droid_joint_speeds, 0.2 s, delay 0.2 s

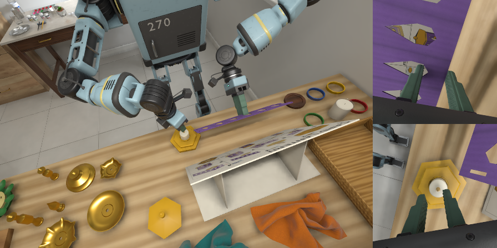R joints 82 28 -68 91 -102 92 -60, 486 -99 104, -12 20 -97, 88 48 -1, 26. L joints 113 30 -126 121 -160 73 27, 514 138 108, 77 -1 -63, -63 0 -77, 35. Torso joints 464. Base. Camera 885 -110 659, -58 6 -81, 28 95 -13

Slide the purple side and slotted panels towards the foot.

[0.20, 0.13, 0.43, -0.23, 0.72, 0.23, 0.37, 0.76, -0.06, -0.66, 0.23, -0.44, 0.17, 0.27, 0.03, 0.73, 0.005, 0.001, -0.002, 0.00]
